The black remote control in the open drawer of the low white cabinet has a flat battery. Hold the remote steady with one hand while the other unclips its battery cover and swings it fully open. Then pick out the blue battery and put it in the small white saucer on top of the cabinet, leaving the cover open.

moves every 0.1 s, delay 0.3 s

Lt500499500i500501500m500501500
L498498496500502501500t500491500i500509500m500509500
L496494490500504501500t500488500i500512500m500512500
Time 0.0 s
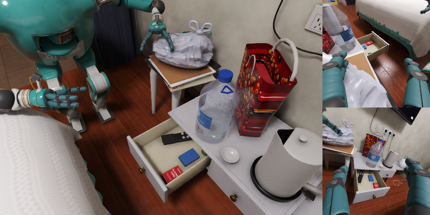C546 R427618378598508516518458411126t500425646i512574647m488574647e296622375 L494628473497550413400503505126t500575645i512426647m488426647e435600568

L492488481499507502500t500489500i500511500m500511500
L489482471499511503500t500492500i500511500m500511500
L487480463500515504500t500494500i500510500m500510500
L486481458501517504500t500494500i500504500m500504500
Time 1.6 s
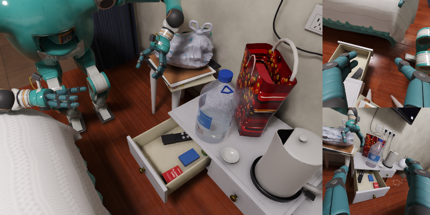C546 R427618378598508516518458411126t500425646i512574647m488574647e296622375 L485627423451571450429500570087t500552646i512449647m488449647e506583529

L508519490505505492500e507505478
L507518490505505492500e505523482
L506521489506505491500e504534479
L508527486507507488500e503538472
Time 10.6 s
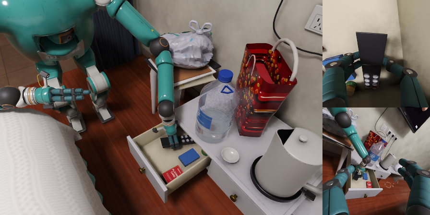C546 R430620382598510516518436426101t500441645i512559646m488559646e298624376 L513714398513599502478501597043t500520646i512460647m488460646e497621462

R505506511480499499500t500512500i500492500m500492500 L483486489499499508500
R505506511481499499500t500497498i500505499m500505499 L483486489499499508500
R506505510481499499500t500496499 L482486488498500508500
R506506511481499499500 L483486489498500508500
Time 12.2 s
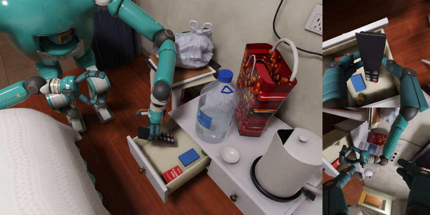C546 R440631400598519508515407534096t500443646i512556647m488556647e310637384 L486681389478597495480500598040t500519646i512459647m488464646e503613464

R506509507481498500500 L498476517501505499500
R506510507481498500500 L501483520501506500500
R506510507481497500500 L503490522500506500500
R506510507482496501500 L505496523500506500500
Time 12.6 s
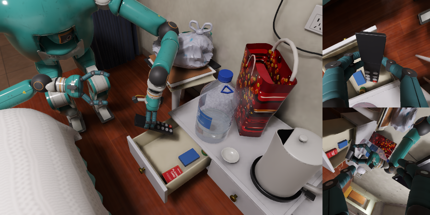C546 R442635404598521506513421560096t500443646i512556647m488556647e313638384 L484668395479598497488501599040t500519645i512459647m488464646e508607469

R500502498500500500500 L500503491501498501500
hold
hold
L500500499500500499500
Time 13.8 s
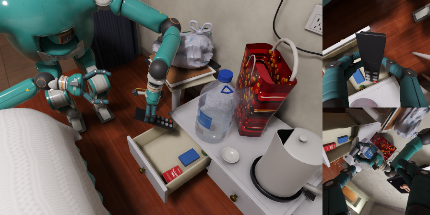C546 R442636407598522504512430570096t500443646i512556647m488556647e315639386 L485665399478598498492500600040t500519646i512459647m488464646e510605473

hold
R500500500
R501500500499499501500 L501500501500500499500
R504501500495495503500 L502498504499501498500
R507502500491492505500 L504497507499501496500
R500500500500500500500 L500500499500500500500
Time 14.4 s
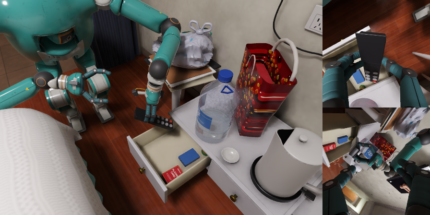C546 R442635408597522505513430570096t500443646i512556647m488556647e314640386 L485665399478598498492500600040t500519646i512459647m488464646e510604473

hold
hold
R500501500 L500500500m500525493
hold
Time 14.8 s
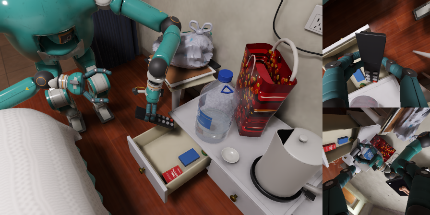C546 R442636408597524507512431572096t500443646i512556647m488556647e315638383 L485665400480598498493501600040t500519646i512459647m488464646e511604475

hold
L501499502500500499500
L503498504500500497500
L506498508499501495500
L509500511499501493500
L511504512499499491500
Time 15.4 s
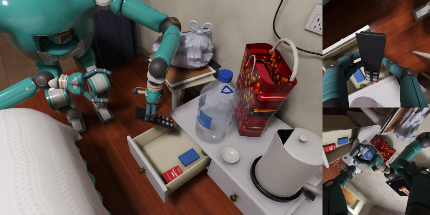C546 R442636409597524507512431572096t500443646i512556647m488556647e315638384 L485664400480598498493501600040t500519646i512459647m488464646e510604475

L512509511499498490500
L513512512499497490500
L515513512499496490500
L515514512499497490500
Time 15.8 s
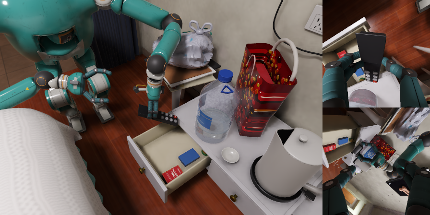C546 R442636409597524507512431572096t500443646i512556647m488556647e315638384 L489665404490599496493503600040t500519646i512459647m488464646e512602479

L515514512499497490500
L515513512499497491500t500469485m500525492
L515512510499497491500
L514511509499497492500
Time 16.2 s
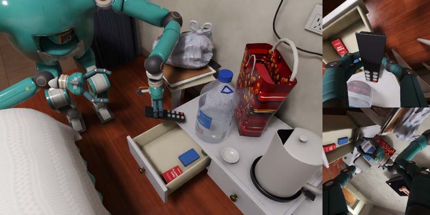C546 R442636409597524507512431572096t500443646i512556647m488556647e315638384 L496670409505600494489506599040t500519646i512459647m488464646e512601484

L514510509500498492500
L515511510500498492500
L515510510500498493500
L512509508500498494500
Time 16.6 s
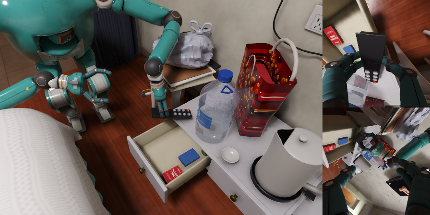C546 R442636409597524507512431572096t500443646i512556647m488556647e315638384 L503676414519598493485510598040t500520646i512460647m488464646e512602488

L510508506500499494500
L506507504500499495500
L504506503500500496500
L502505502500500497500
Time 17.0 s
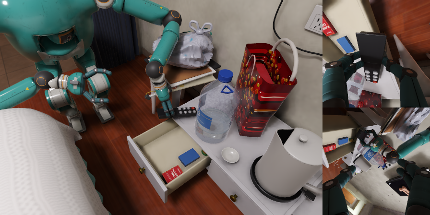C546 R442636409597524507512431572096t500443646i512556647m488556647e315638384 L509680418529595494484511598040t500520646i512460647m488464645e512603490

L501505501500500497500
hold
L500501500
hold
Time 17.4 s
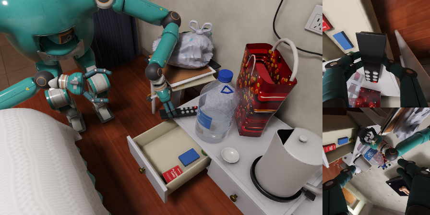C546 R442636409597524507512431572096t500443646i512556647m488556647e315638384 L512683420535593494484512598040t500520646i512460647m488464645e511604491

hold
L500502500t500473488i500530493m500521494
L500504500t500488496i500513498m500509498
L500503499t500501500i500499500m500499500
L500502498t500502500i500498500m500498500
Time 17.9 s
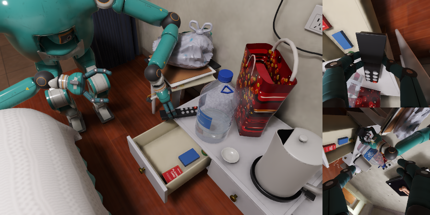C546 R442636409597524507512431572096t500443646i512556647m488556647e315638384 L512684420536593494484513598041t500520646i512460647m488464645e511605491

L501502496t500503500i500498500m500497500
L501502496t500504500i500497500m500495500
L500501497t500517500i500490500m500488501
L500501498501500501500t500518499i500492499m500486501
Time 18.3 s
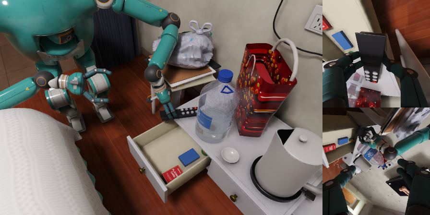C546 R442636409597524507512431572096t500443646i512556647m488556647e315638384 L512684420537593494484512598045t500522646i512457647m488463645e511605491

L501502499502500504500t500514499i500496499m500488501
L501502499503500507500i500502499m500497500
L502502499503501510500t500502500i500504500m500505500
L503502499503501512500i500506500m500508500
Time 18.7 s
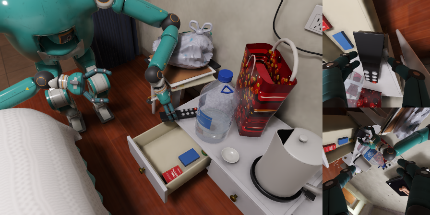C546 R442636409597524507512431572096t500443646i512556647m488556647e315638384 L512685419535593495484512598070t500538646i512449647m488452646e510606489

L503502499504501512500i500507500m500509500e503493496
L503502499504501512500i500507500
L503502499503501510500i500505500
L502501499502501508500
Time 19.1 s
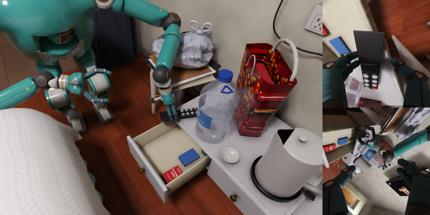C546 R442636409597524507512431572096t500443646i512556647m488556647e315638384 L513686418520598499484504599070t500541645i512454646m488455646e511604489

hold
hold
hold
L500500497499500502500t500496500i500504500m500504500
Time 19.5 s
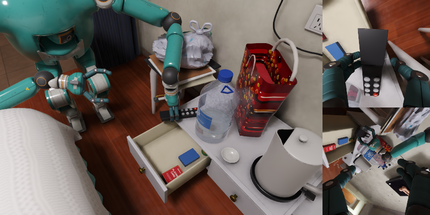C546 R442636409597524507512431572096t500443646i512556647m488556647e315638384 L513686418507600503485498599065t500542645i512459646m488459646e512603487

L500500495499501503500t500495500i500505500m500505500
L500500496499501502500t500495500i500505500m500505500
Lt500495500i500505500m500505500
Lt500495500i500505500m500505500
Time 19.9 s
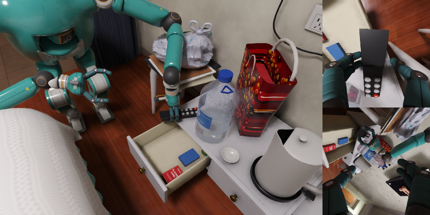C546 R442636409597524507512431572096t500443646i512556647m488556647e315638384 L513686417505600502485499599062t500540645i512461647m488461646e512603487

Lt500495500i500505500m500505500
Lt500495500i500505500m500505500
Lt500499500i500505500m500505500
Lt500493498i500505499m500505499
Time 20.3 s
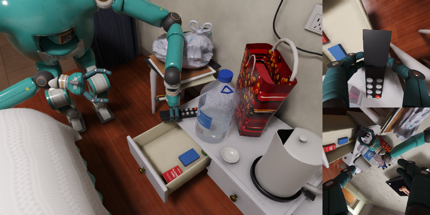C546 R442636409597524507512431572096t500443646i512556647m488556647e315638384 L513686417504600501486499599050t500534645i512467647m488467646e512603486

Lt500480494i500514497m500514497
Lt500468488i500523493m500523493
Lt500466486i500526492m500526492
Lt500466486i500528491m500527491
R500497499 L500501499m500528491
R500492499e499493503 L500502499e497497497
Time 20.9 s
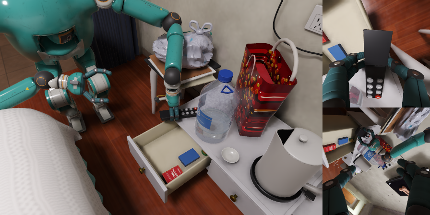C546 R442636409597524507512431572096t500443646i512556647m488556647e315638384 L513686417504600501486499599044t500530645i512469647m488469646e512603486

R500486499e498486506 Le494493497
R500484501e498481506 Le491493496
R500484501e498480504 L499501501e491493496
R500485500e498481503 Le492492496
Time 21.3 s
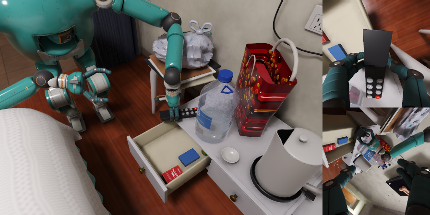C546 R442634408597524507512431572096t500443646i512556647m488556647e315637384 L513686416504600501486499599043t500530645i512469646m488469646e511603486

R500488499e498484503 L500500500e493493496
R500492500e499488502 Le495495497
R500496500e499494502
Re499499501
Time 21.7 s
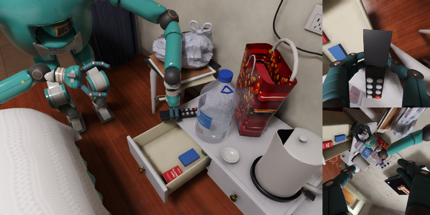C546 R442627408597524507512431572096t500443646i512556647m488556647e315629386 L513686416504600501486499599043t500530645i512469646m488469646e508599484

hold
hold
hold
R501500500t500502500 L499499500
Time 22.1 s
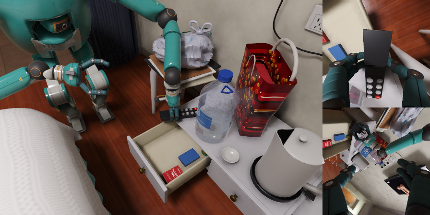C546 R442625408597524507512431571096t500443646i512556647m488556647e314626387 L513686416504600501486499599043t500530645i512469646m488469646e506598484

R503502500496496502500t500511500i500491500m500491500 L496497500500501502500
R506503500492492505500t500513500i500488500m500488500 L493495500500502503500
R508504500490490506500i500488500m500488500 L490492499499502504500
R509504500489489507500i500488500m500488500 L487489499499502506500
R510504499488488508500t500502500i500488500m500488500 L486488500500503507500
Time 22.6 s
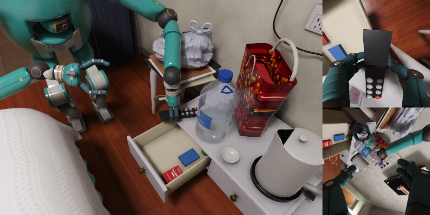C546 R443625408596525508511433573091t500446646i512554647m488554647e315624384 L512686417503600501487499599043t500530645i512469646m488469646e506598484

R510505499487488508500t500504500i500495500m500495500 L486488501500504508500
R509504499487488508500t500506500i500495500m500495500 L486487501499504510500
R509504500488488508500t500504500 L487486502499504512500
R510504499488488508500t500505500 L488486503500505512500
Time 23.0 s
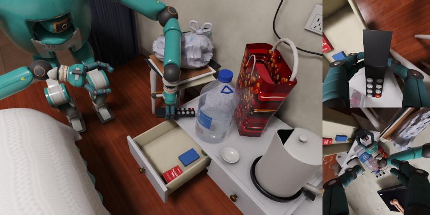C546 R446627408591537518504447585066t500456646i512539647m488539647e325612369 L507682416495600501490499600043t500530645i512469646m488469646e507596485

R510504499488488508500t500503500i500498500m500498500 L488487503500505512500
R510504500488488507500t500511498i500491498m500491498 L488488503500505512500
R510504500488488507500t500503500i500498500m500498500 L489488503500505512500
R508504500490490507500t500499500i500502500m500502500 L490490503501504511500
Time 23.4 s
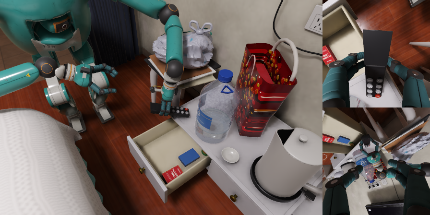C546 R450629408582551526493464593056t500461646i512535647m488535647e337597357 L501676417478598501497499600043t500530645i512469646m488469646e508594487

R507503500492492506500t500497501 L492494502501504508500
R504502500495495503500 L494498501500503505500
L496502501500502503500
hold
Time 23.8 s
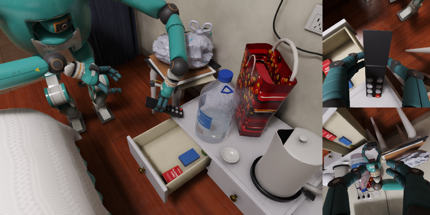C546 R454631408571564529480479596047t500467645i512531646m488531646e350583353 L495671419461592503505498600043t500530645i512469646m488469646e508594487

hold
L500500500500500500500
hold
hold
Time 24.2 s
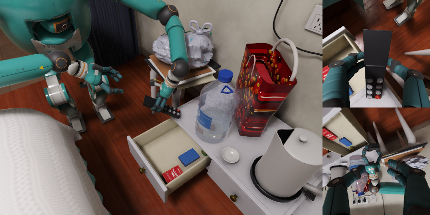C546 R455632408568567529477482596051t500465646i512534646m488534646e353579353 L493671419456590505508499600043t500530645i512469646m488469646e508595486

R500503501499499500500
R500510502495498501500
R501520504490496502500e512503504
R501530505485494502500e518503507
R501537506481492501500e523504509
R501541507477490500500e527506512
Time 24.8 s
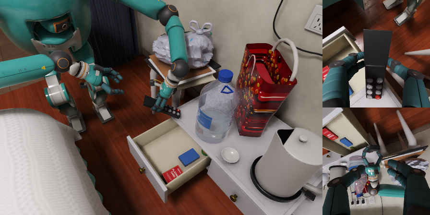C546 R455635409567570527475487596051t500465646i512534646m488534646e354580353 L493671419456590505508499600043t500530645i512469646m488469646e508595486

R501543506473487499500e530507515
R503540505470485498500e532506518 L501499500
R504536506468483496500e533505521
R506529507468482493500e532504522
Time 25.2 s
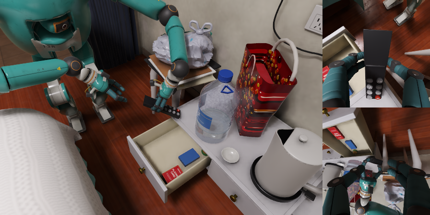C546 R456651411563577513462516591051t500465646i512534646m488534646e363582357 L493671419456590505508499600043t500530645i512469646m488469646e508595486

R508521508469481490500e531504523
R510514511471481489500e528503523
R510507513474482488500e524502523
R509503514478483489500e520501521
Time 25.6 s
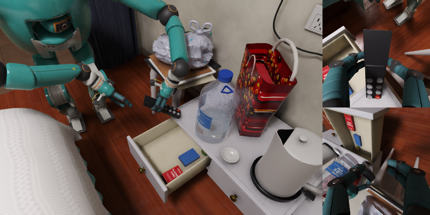C546 R458666413568573494444557560051t500465646i512534646m488534646e377584365 L493671419456590505508499600043t500530645i512469646m488469646e508595486

R507501514483485490500e516501517
R506499512487489492500e512501513
R504499508492493495500e508501508
R501499504496496497500e504500504
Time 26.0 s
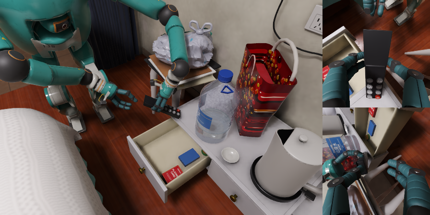C546 R463668419582557489445582519051t500465646i512534646m488534646e388585375 L493671419456590505508499600043t500530645i512469646m488469646e508595486

Lt500467487
R500500500
hold
hold
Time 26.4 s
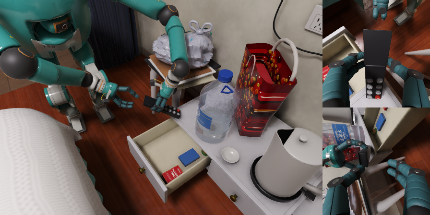C546 R464668422586550492451587504051t500465646i512534646m488534646e392586379 L493671419456590505508499600043t500530645i512469646m488469646e508595486

R506503498501501500500
R511507496502501500500
R511507496
R509505497
R508502498
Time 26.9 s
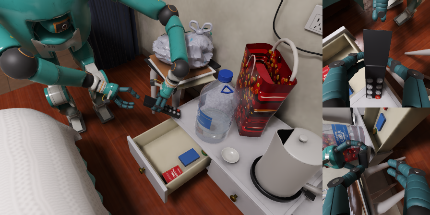C546 R466669421586550492451587505051t500465646i512534646m488534646e392586379 L493671419456590505508499600043t500530645i512469646m488469646e508595486

R506500499
R505497499
R504495500
R503495500
